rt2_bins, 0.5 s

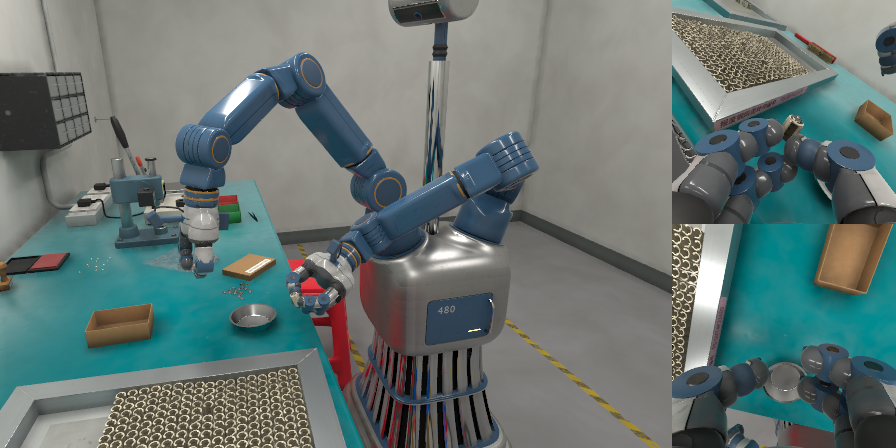R 287 -613 151, 5 -15 -99, -98 -21 -2, 24, tips 0 -24 108, 15 22 109, -15 23 110. L 333 -432 79, 48 -80 -36, -68 -60 42, 0, tips 0 12 109, 15 -10 112, -16 1 106. Camera 1087 -560 486, -92 24 -32, 25 97 -1

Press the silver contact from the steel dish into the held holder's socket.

0 109 98 108 118 128 121 202 128 128 128 128 128 128 128 128 128 111 134 127 188 143 98 255 128 128 128 128 128 128 128 128 128
